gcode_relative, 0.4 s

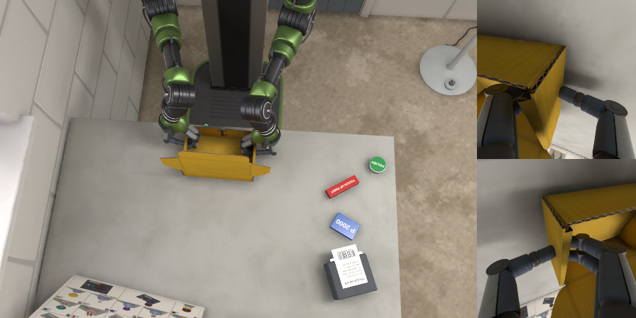R 490 -111 38, 33 32 -89, -5 95 32, 3, tips 0 -8 124, 12 11 129, -12 12 130. L 493 110 12, 25 -30 -92, 9 96 -28, 5, tips 0 10 126, 12 -12 129, -12 -12 129. Base. Camera 969 108 1435, -30 -3 -95, -8 100 -1

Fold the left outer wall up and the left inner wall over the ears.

T1 G91 G1 X0.3 Y-0.3 Z2.6 A0.0 B0.0 C0.0 S0.0
T2 G91 G1 X0.0 Y0.0 Z0.0 A0.0 B0.0 C0.0 S0.0
T2 M100 (thumb) 0.0 -3.5 -2.5
T2 M100 (index) 0.0 2.9 -1.9
T2 M100 (middle) 0.0 2.5 -1.7
